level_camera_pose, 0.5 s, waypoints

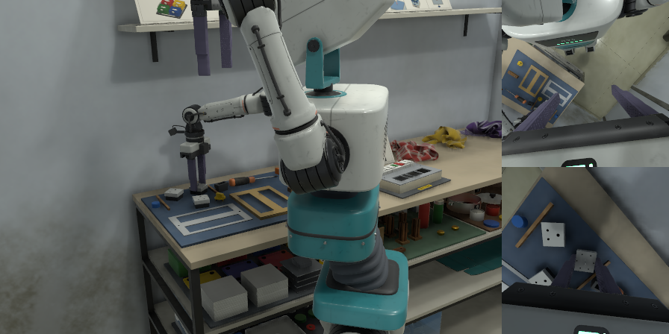R -211 594 1648, 0 100 0, 44 0 90, 46. L -81 117 1098, 0 100 0, -30 0 -95, 128. Base. Camera 634, -1 31 95, 100 4 0
R447649662500600500544500590046 L480529525500600500470500405128 B500500500

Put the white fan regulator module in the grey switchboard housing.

R448637662500600500543500590036 L480529524
